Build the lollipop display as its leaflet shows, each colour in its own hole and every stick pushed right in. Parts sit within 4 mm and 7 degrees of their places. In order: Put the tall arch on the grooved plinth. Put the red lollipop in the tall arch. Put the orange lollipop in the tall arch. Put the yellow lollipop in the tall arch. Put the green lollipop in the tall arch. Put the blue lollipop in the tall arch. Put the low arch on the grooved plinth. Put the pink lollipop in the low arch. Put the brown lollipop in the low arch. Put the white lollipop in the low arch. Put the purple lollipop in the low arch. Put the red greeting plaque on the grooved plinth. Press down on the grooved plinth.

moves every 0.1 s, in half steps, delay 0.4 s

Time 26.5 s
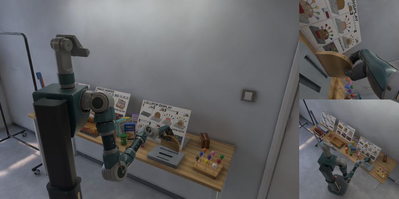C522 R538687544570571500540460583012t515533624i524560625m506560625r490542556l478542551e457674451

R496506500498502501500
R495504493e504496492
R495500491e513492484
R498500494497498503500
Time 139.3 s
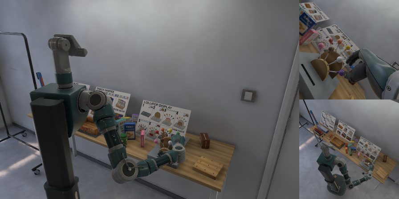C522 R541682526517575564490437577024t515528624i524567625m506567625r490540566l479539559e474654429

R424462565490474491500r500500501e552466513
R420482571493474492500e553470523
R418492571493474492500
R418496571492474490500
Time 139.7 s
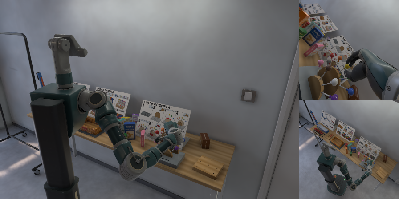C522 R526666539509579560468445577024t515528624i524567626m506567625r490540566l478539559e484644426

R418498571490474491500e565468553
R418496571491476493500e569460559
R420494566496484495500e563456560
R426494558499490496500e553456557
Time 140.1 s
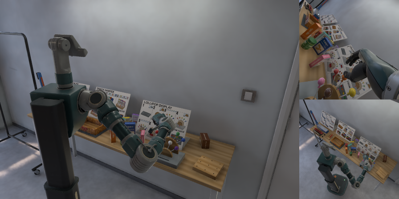C522 R510665552504582557452452573025t515527624i524567626m506567626r490540566l478539559e496637432

R442492543e539464547
R459494528
R479496512
hold
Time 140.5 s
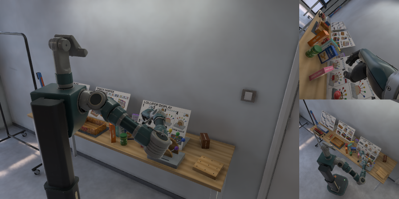C522 R493665566500585553441457568025t515527624i524567626m506567626r490540566l478539559e511627445

hold
hold
B500501500
B502505500
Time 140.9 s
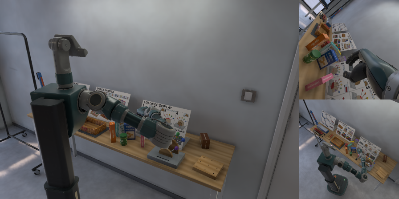C522 R488664570500585553440457568025t515527624i524567626m506567626r490540566l478539559e514623450

R496498500 B505511500
B508519500
B510527499
B513535499
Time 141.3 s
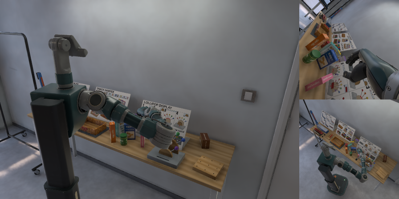C522 R488664571500585553441457568025t515527624i524567626m506567626r490540566l478539559e513623450

B516541499
B518547499
B520552499
B522556499
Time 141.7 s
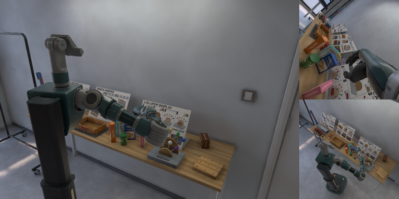C522 R478664577500585553441457568025t515527624i524567626m506567626r490540566l478539559e504622456

B524559499
B525562499
B525565499
B525566498
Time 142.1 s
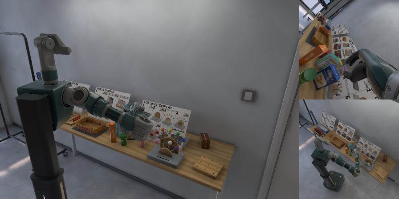C522 R458664589500585553441457568025t515527624i524567626m506567626r490540566l478539559e484623468

B526566498
B526565499
B525563499
B523561499
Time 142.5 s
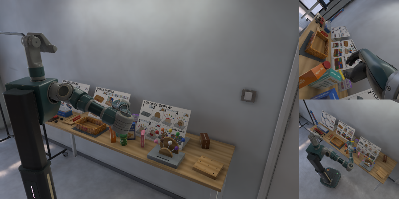C522 R434664605500585553441457569025t515527624i524567626m506567626r490540566l478539559e458623484

B522558498
B520553499
B519548499
B517542499
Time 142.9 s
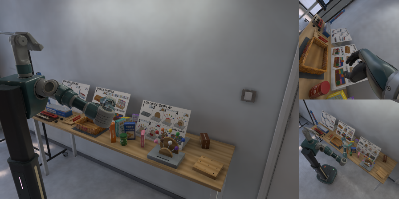C522 R409664621501585553441457569025t515527624i524567626m506567626r490540566l478539559e433623500

B514536499
B511529499
B509522500
B506515500
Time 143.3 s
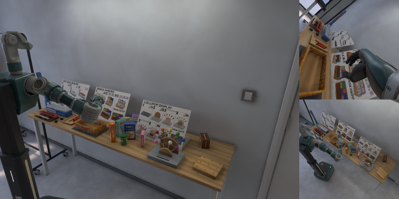C522 R389664635501585553442457569025t515527624i524567626m506567626r490540566l478539559e414623512

B503507500
hold
hold
hold
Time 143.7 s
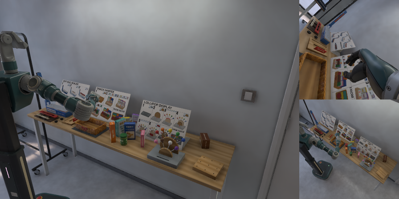C522 R381664640501585553442457569025t515527624i524567626m506567626r490540566l478539559e404623518

hold
hold
hold
hold
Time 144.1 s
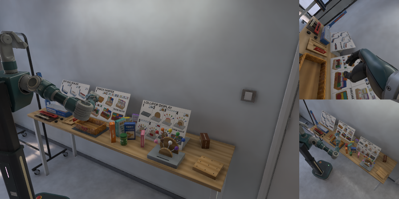C522 R382664639501585553442457569025t515527624i524567626m506567626r490540566l478539559e404623518

hold
R481510511499496498500
R464524524497490497500
R454532532496486495500
R451534534495484493500e512512555
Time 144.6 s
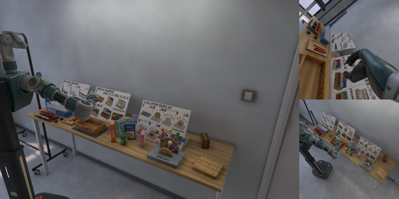C522 R381664640501585553442457569025t515527624i524567626m506567626r490540566l478539559e404623518

R447536535493484494500e491560550
R436544539493482494500e474594555
R426550547493480494500
R423552550493480494500
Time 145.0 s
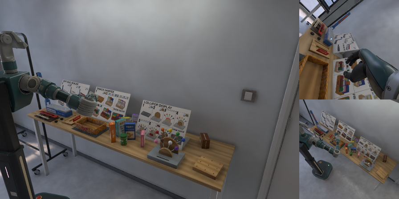C522 R374669645499586551435461565025t515527624i524567626m506567626r490540566l478539559e409621530

R421554551493480492500
R423554550493478492500
R425552550493478492500
R428552546493478492500
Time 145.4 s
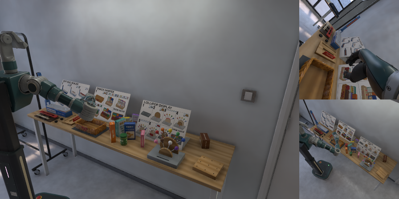C522 R359682655496589545424468557025t515527624i524567626m506567626r490540566l478539559e402641544

R431552545493480492500
R446548537495484493500
R459542526496488495500
R476538515
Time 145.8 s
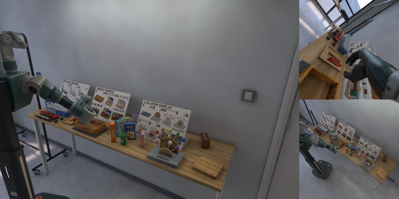C522 R343694666495592539414476545025t515527624i524567626m506567626r490540566l478539559e392653562

R488532509
R494518502
hold
hold
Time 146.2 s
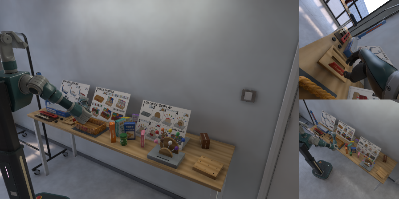C522 R334703673494593535409480537025t515527624i524567626m506567626r490540566l478539559e384657573

R499500498
R499500498
R499502498t500503500i500495499m500496499
R503516501t500505500i500493499m500494499
R505530502502498499500i500494500m500495500
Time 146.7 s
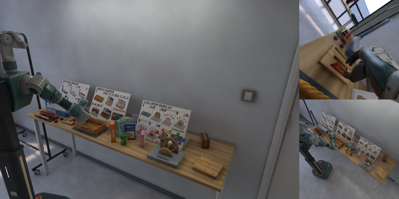C522 R333706673494593536409480538025t515527624i524567626m506567626r490540566l478539559e383658573

R505534502t500504500i500496500m500496500
R501528502t500503500i500496500m500496500
R498514501t500503500i500495500m500495500
Rt499504500i500495500m500495500
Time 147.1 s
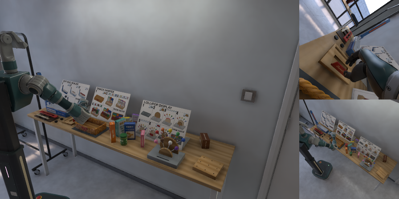C522 R334709674494593536409480537017t515530624i524562625m506563625r490540566l478539559e382659573

Rt499504500i500495500m500495500
Rt500504500i500495500m500495500
Rt501500500i500499500m500497500
Rt501507498i499496498m500498498r500500499
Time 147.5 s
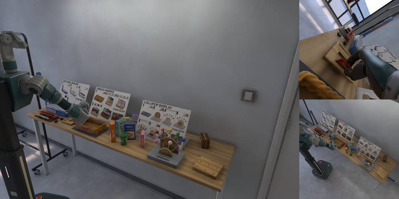C522 R335714674494593536409480537007t515534624i524556625m506557625r490540566l478539559e380660573

Rt501514495i498494497m499496497r500500497l501500497
Rt501518493i498492496m499494496
Rt501516494r500500497
Ri498491497m500493497r500500497l501501498
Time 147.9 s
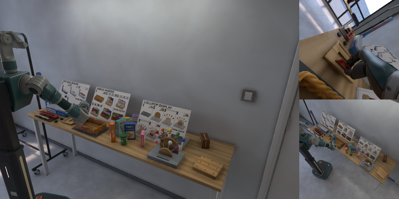C522 R335714674494593536409480537004t515535625i524554626m506553626r490540566l478539559e380660573

Rl501501498
R499500496r500500497l500500498
Rr500500497l500500498
hold
